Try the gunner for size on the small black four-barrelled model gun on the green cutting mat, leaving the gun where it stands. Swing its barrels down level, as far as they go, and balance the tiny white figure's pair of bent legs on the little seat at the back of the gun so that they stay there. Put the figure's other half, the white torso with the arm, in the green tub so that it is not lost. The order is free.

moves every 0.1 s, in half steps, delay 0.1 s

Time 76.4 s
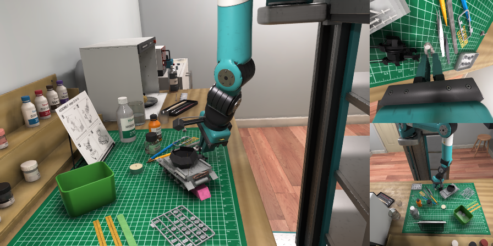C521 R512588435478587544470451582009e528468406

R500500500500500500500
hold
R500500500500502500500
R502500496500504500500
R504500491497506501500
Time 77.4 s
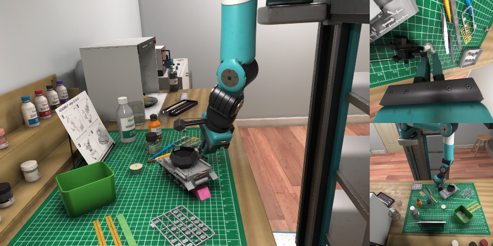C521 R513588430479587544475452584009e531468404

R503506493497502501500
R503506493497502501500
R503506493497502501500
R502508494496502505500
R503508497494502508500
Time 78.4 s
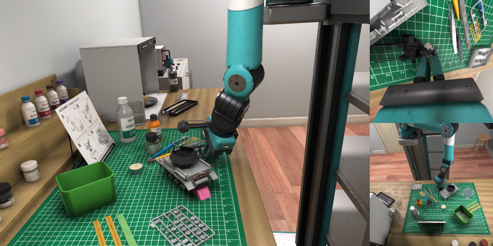C521 R514591428475588539481455587009e533470403

hold
R500500500500500500505
hold
hold
hold
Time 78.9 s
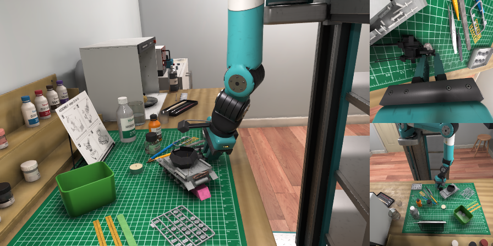C521 R514591428475588539481455587014e533470403

R502498501
R506498501
R511496500
R514494502
R513486499
R508474497
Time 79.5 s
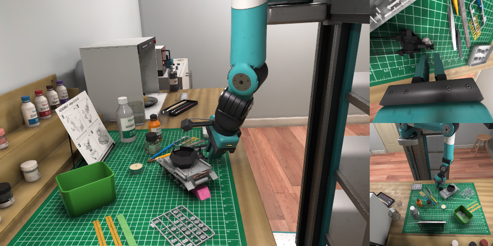C521 R517589428475588539481456587014e535469402

R504468495
R502472496
R501482498502500501528
hold
hold
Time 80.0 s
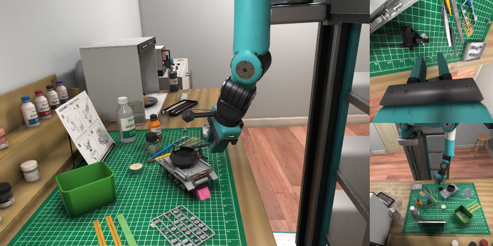C521 R518583427474588540481455587042e536463401

hold
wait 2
R499498502496504498500
R499498508494508498500
R497498516490516498500
R498496521485524496500
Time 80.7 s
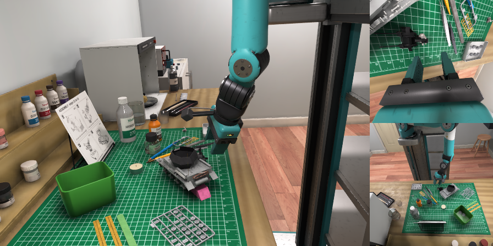C521 R517583429477589538484457589042e533462403

R495494526481530494500
R494494528481532494500
R494496530481532494500
R492496529481532494500
R492496529481532494500
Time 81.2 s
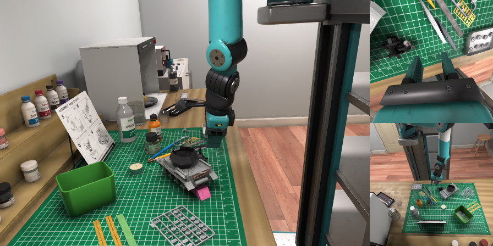C521 R516582436490596527508474596042e518456416

R494496528481532494500
R492496529479532493500
R492498529479532493500
R492498529481532494500
R492498529481530494500
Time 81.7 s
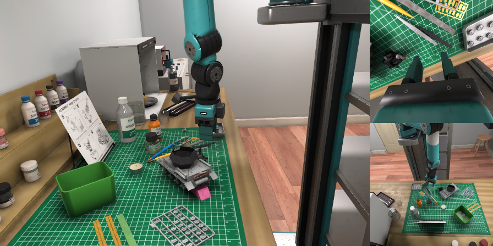C521 R514581443502599510536490593042e505454434

R489498530481532494500
R489500530479532493500
R490500528480530496500
R489500530481532494500
R488500528481532494500
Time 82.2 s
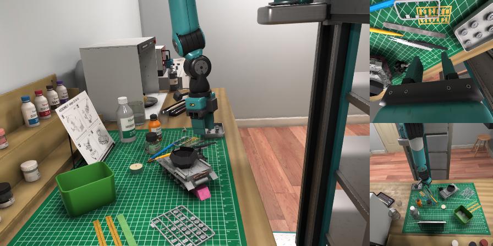C521 R511581451507599490561504579042e496454457

R487500529479532493500
R487500529479532493500
R487500529479532493500
R486502529480532496500
R487502529481532494500
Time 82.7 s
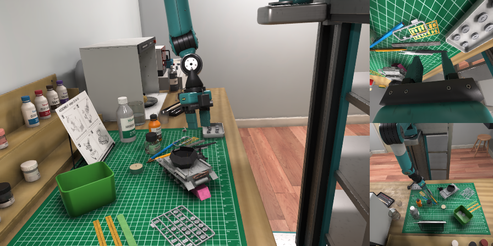C521 R508581459507595470582512556042e493457482

R487502529481532494500
R486502529481532494500
R486502529481532494500
R486502529478532495500
R487500529478532495500
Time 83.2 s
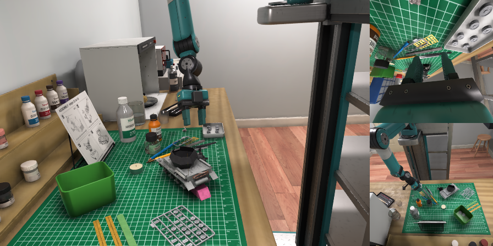C521 R504581467500588452595515527042e497463504

R488502528481532494500
R486502527481532494500
R486502527481532494500
R487500531481532494500
R487502529481532494500
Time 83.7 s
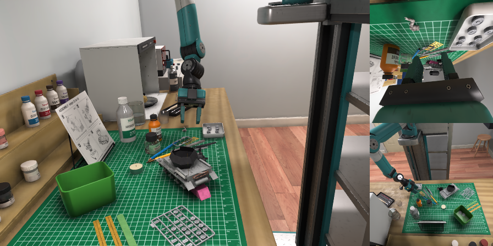C521 R501582474488578439599511495042e504470521

R486502529480532496500
R486502527480532496500
R488500528481530494500
R490500524483526495500
R490502518488520497500
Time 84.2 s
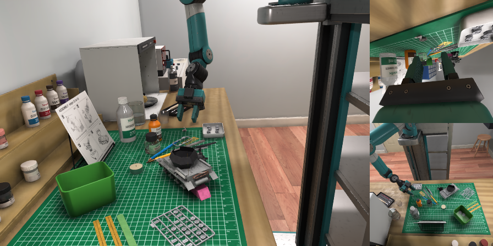C521 R497582482473567431594503466042e513477533

R493502510492512499500
R496500505
R499500502500502500500
hold
hold
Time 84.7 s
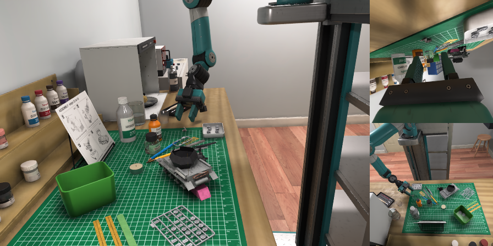C521 R496582484468564430591500458042e515479535

R499512497500500500497
R497522492500500500496
R494530489
R494528489500500500497
R496524489
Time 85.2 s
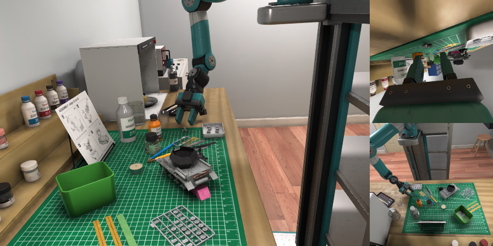C521 R495587482468564430591500458035e514484533

R497518492500500500497
hold
R500502500500500500497
R500500500
R500500500500500500497
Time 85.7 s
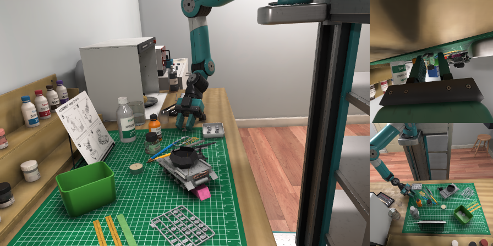C521 R495590481468564430591500458029e514487532

hold
R500500500500500500497
hold
R500500500500500500497
hold
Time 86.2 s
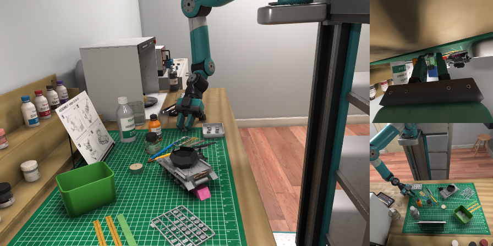C521 R495590481468564430591500458020e514487532

R500500500500500500497
hold
R500500500500500500497
hold
R501500498500500500497
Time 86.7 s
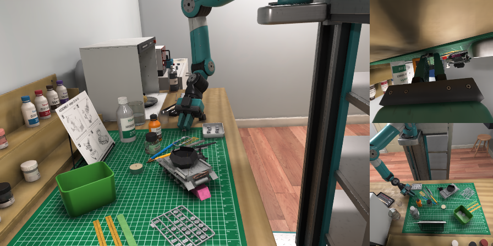C521 R495590481468564430591500458014e514487532

hold
hold
hold
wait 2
R500488504
R499474502501500498500
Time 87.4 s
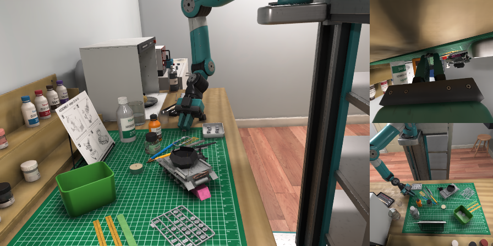C521 R495589481468564430591500458013e514486532

R486460481506502496500
R472452453511504494500
R462450431514504493500
R457452418517506492500
R453454412517506490500
